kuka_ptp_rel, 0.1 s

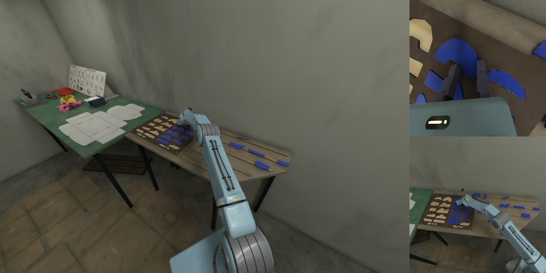R joints 12 67 13 44 -45 34 -154, 885 -133 39, 66 -22 -72, -33 -94 -2, 34. Torso joints 420. Head -26 38. Camera 18 147 620, 71 -35 -62, -44 -90 0

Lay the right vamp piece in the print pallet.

PTP_REL {A1 -0.02, A2 0.10, A3 -0.02, A4 -0.04, A5 -0.01, A6 -0.06, A7 0.05}
GRIP(31.4)
